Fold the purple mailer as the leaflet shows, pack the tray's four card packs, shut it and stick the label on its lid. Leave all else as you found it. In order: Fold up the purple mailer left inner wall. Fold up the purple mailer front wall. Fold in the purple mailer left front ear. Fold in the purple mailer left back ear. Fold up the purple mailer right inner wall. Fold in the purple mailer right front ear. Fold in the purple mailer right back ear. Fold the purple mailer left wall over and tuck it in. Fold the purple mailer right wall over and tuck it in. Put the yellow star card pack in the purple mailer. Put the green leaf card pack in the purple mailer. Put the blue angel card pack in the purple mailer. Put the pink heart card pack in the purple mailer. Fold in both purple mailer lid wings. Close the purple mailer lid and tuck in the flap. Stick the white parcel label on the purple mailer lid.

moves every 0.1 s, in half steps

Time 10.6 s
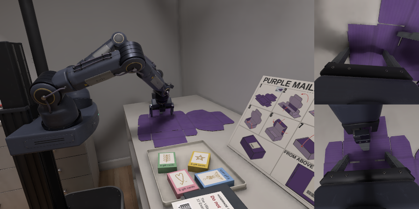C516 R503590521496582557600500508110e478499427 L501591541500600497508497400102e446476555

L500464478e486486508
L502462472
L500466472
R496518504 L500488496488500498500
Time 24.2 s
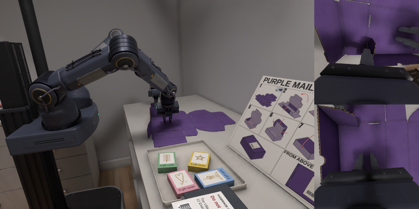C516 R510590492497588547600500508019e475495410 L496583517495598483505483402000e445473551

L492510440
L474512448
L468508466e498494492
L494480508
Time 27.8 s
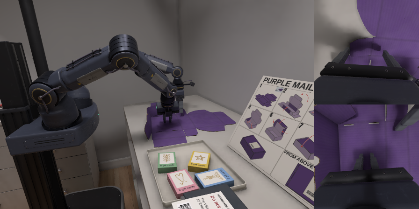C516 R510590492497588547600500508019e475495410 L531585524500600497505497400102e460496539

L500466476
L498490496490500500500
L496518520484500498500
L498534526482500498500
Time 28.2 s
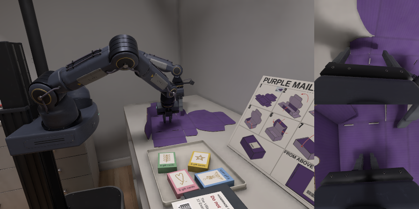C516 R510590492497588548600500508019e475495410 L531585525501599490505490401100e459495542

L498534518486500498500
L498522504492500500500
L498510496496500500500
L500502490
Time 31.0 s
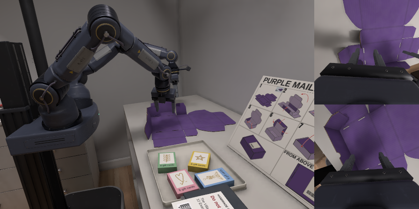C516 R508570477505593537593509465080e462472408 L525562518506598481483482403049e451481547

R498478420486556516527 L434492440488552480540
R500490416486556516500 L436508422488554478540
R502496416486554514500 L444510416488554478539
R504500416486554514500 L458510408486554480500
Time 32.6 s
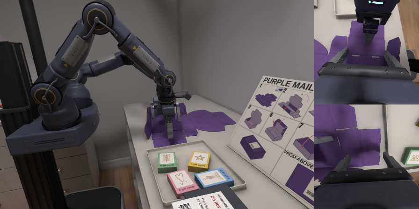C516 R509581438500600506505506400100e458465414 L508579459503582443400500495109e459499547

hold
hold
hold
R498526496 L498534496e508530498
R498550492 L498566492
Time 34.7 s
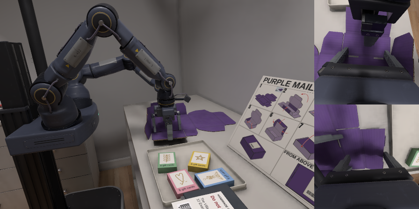C516 R509584440500600504505504400102e461468416 L508590458503582443400500495109e461507545

R498490502510498500500 L498518496
R500518476516498502500 L498518500
R500534472518500502500
R500534482514502500500 L498518502
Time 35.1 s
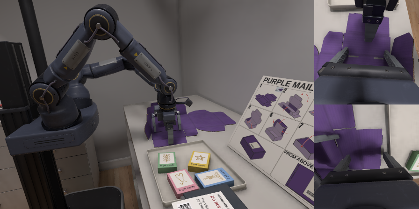C516 R509588437499599513505513401100e461470410 L508590458503581442400500495109e461507546

R500524496510500500500
R498510504
R498502512502500500500
R496496518506500500489 L498518500
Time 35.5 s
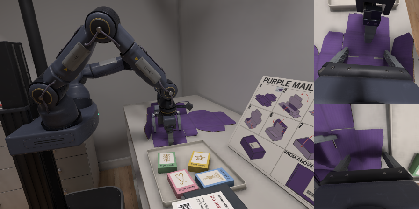C516 R509590438499599516505516401100e462473407 L508590458503581442400500495109e461507546

R498474516516500500500 L498518498
R498450510522500502500
R498440522520500502500
R498444528512500500500
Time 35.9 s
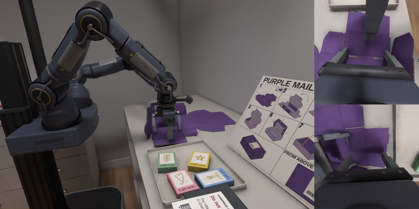C516 R509580441499596529505529404089e458470401 L508590458503581442400500495109e461507546

R498464532498500500469 L498518500
R496482532490500500460
R496494536496500500469
R496500540508500500474
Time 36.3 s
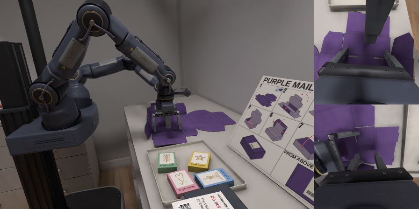C516 R508576449499596527505527404039e457467406 L508590458503581442400500495109e461507546

R496510540520500502500
R496520538528500502500
R500528530530500500500
R498526520526500500500
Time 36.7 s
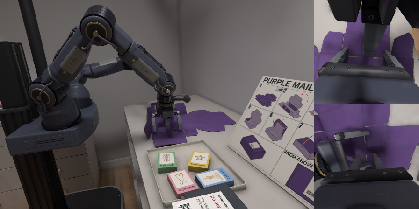C516 R508581457498589545505545411035e461474400 L508590458503581442400500495109e461507546

R500494502506500500500
R500456484484500500500
R500444462470500498500
R502452440466500498500 L498516500
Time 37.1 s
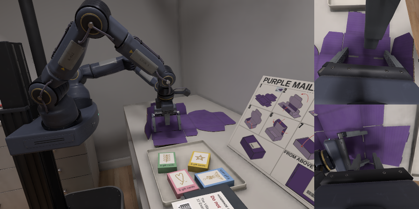C516 R508573451498594534505534406035e457468403 L508590458503581442400500495109e461507546

R504468428468500498500 L498504500
R500482432470496496503 L498486500
R480486462476474492500 L496456500
R456484498482448486500 L496428504502500498460
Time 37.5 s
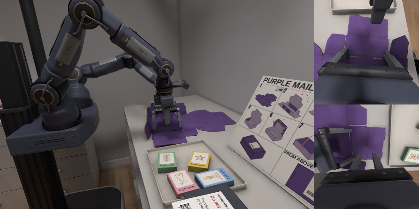C516 R506569440500599515519514403036e452461406 L508584458503582443400500495109e461504546

R446484516484436482500 L494428534508500500460
R446488518484434482500 L492444566514500502460
R448492518486434484500 L494466586516500502500
R448498518486434484500e474482500 L494484590516500500500
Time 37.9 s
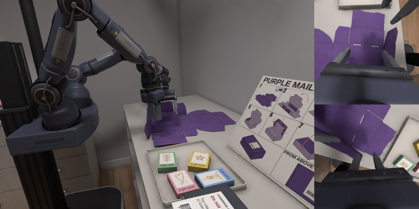C516 R496567443507600506559501420038e444455408 L507574470503586450400500495098e456492551

R446504516486436484500 L494500594516500500460
R446508516486436484500 L492514594518500502460
R450514516486436484500 L492534580518500502460
R454520514486438484500 L494548566516500500460
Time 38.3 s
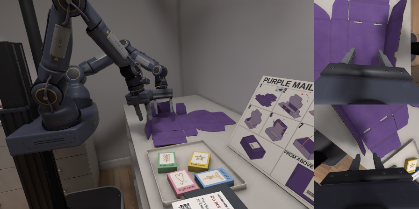C516 R485569447518598502590484459038e439451410 L506577490502592461400500494069e451488558

R474520510490454488500 L498546538512500500460
R492520504492470492500 L498538514508500502466
R500512500496484496500 L498522500
L498506498502500500500
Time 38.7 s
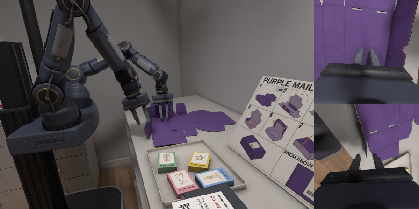C516 R482573448524597502596476485038e440451413 L506586495501594467400500495020e453491557

hold
R498500500 L498498500
hold
hold
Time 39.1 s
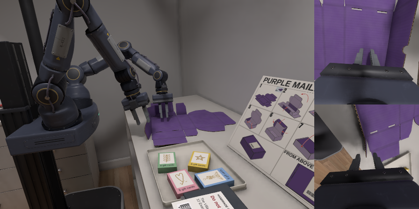C516 R482573448524597502596476484038e440451413 L506586494502595468400500495020e453490557

hold
R518492490502524504540 L496454486494500498540e490490512
R540486478506548508540 L494414468486500498540e482476516
R546486474508556510540 L492416440484500498540
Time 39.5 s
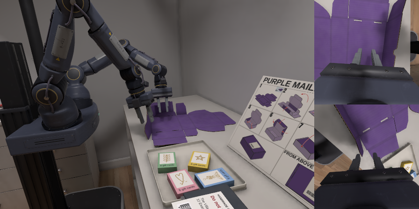C516 R488571445520598499591481462038e441452412 L506574490503592461400501494035e450487559

R546486474508556510540 L488442412482502500540
R546486476510556510540 L488462394482502500540
R546488476510554510540 L494480394484500500540
R548492476508556510528 L506520406482500498538
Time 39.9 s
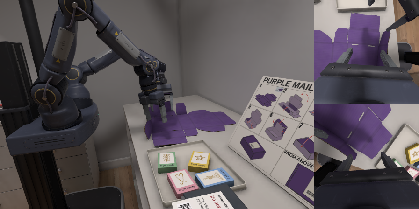C516 R498569440512599499568491427094e444454409 L504568467502587450400500495093e453487552

R546498478506556510500 L518556430482500498500
R542514484508554510500 L518560456486500500500
R536530488508554510500 L514542474492498498500
R524542494508554510500 L506520490496498498500
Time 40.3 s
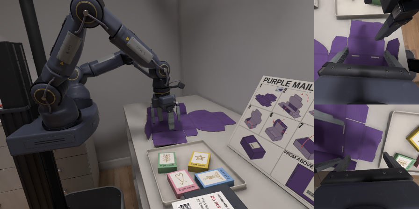C516 R507573437504600502533501406100e452460410 L508579458503582443400500495109e459498547

R512546500508552510500
R506540502506542506500
R504526502504528504500
R502510502502512502500
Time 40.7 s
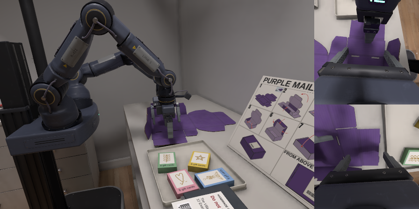C516 R509581437500600506506506400100e458466412 L508579458503582443400500494109e459499547

R498504502500504500500
R498498502
hold
hold
hold
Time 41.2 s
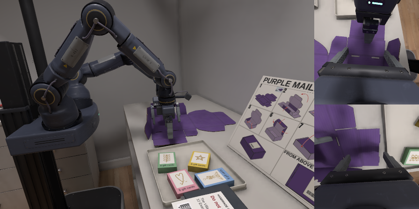C516 R509581437500600505505505400100e458466412 L508579459503582443400500494109e459499547

R500524502506500500500 L500536500
R500546502512498500500 L500568500
R500544500514498502500 L500558500
R498524500512500500500 L498526502
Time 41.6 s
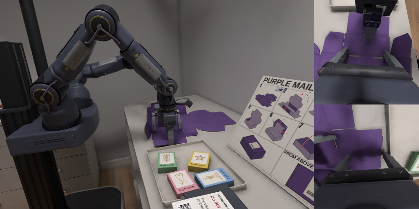C516 R509588437499599512506512401100e462471408 L508590458503582443400500495109e461506545

R498512502508500500500 L496514502
R498508506 L496518502
R498504512502500500500 L496520500
R498502520504500500500
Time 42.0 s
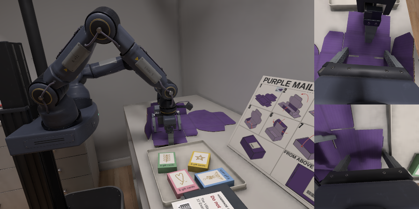C516 R509590437499599515505515401101e462473407 L508590458503581442400500494109e461507546

R498496524508500500500 L496520498
R498484518512500500489 L496520496
R498468512518500500500
R498456512520498500500 L496520498
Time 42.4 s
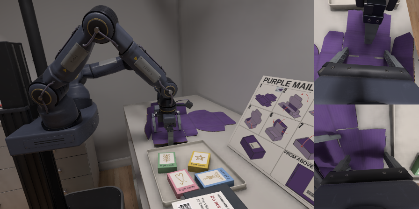C516 R509588439499598520505520402102e461472403 L508590458503582442400500494109e461507546

R496448526520498502500
R496448540514498502468e484488484
R496464544502500500500
R496484540492500498468 L496520500
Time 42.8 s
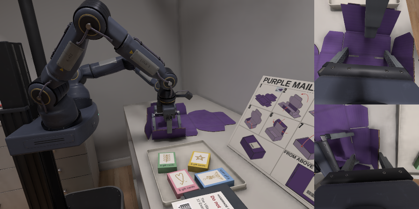C516 R509577444499596528505528404062e457469401 L508590458503582442400500494109e461507546

R496494540498500500500
R496498546510500502487
R496510546522500502500
R496520540528500502500
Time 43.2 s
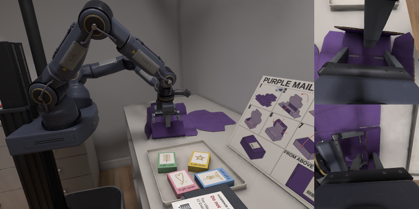C516 R508577453498595533505533406035e459470403 L508590458503581442400500494109e461507546

R496528532532500502500
R496526522526500500500
R498496502506500500500
R500460484484500500500
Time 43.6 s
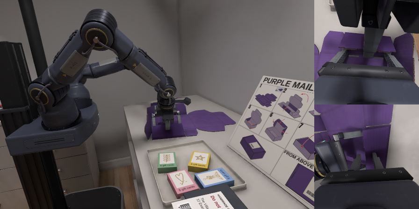C516 R508582458497588547504547412035e461476397 L508590458503581442400500494109e461507546

R502444462470500498500
R502450440466500498500 L496518500
R504466428466500498500 L496506500
R500480428470496496503 L496488500
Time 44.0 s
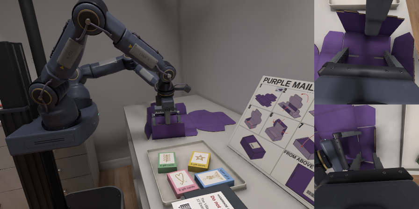C516 R509571446499597525505525403035e455465404 L508590458503582442400500494109e461507546

R480484460476472490500 L496458500
R456482496482448486500 L496428504502500498460
R446484516484436484500 L494426534508500500460
R446488518484434482500 L494444566514500502460
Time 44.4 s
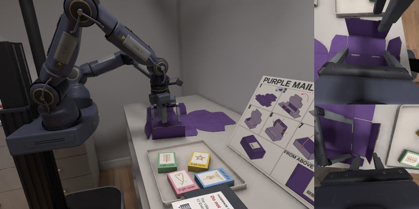C516 R502568442503599511538509408038e448459406 L508578461503583445400500494109e458497547

R448492518486434482500 L494466586516500502500e476466540
R448496518486436484500 L492484590516500500460e476474540
R448504516486436484500 L492502592516500500460
R448508516486434484500 L494514592516500502460
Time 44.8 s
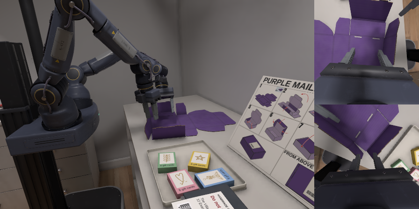C516 R492567445511599504573494432038e441453407 L507574478503589454400501494070e453490556

R450514516486436484500 L494534584518500502460
R456520514486440484500 L494548566516502502472
R472522510488452488500 L496546538512500500500
R490520504492468492500e516506510 L498538514510500500500
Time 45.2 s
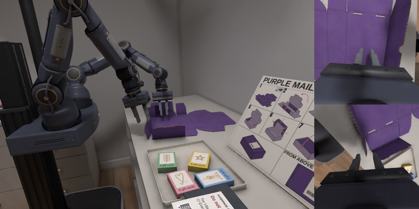C516 R482571449523597501595478477038e440451411 L506583495502594465400500494020e452490559

R500512500498484496500 L498522500
hold
hold
hold
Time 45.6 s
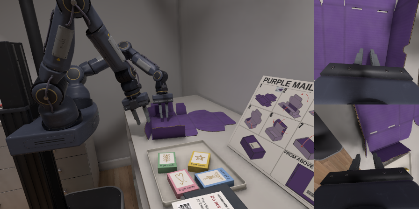C516 R482573449524597502596476485038e441452411 L506586495502595468400500495020e453491557

R500518506500506500492 L498512504
R502536510502512502478 L498526506
R504540508 L498526506
R506534502500504500462 L498518502
